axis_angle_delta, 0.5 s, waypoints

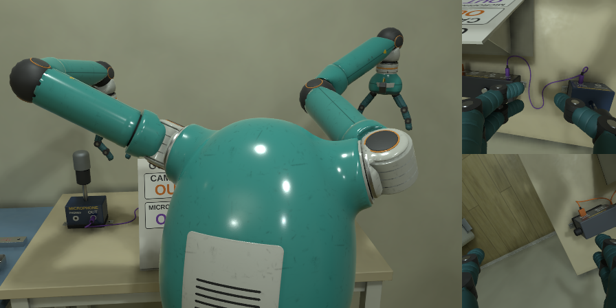R 529 -202 342, 0 0 -100, 0 100 0, 126, tips 0 -75 146, 12 74 147, -12 74 147. L 241 507 262, 6 -12 -99, -41 90 -14, 35, tips 0 27 145, 12 -25 147, -12 -25 146. Base. Camera -878 -247 687, 89 33 -31, 34 -94 -1

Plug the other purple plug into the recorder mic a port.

right position: 0.0 0.0 0.0
left position: 0.0 0.1 0.2; rotation: 0.06 0.91 -0.42 0.3; gripper: 3.5; thumb: 0.0 0.0 0.0; index: 0.0 0.0 0.0; middle: 0.0 0.0 0.0
base: 0.0 0.0 0.0
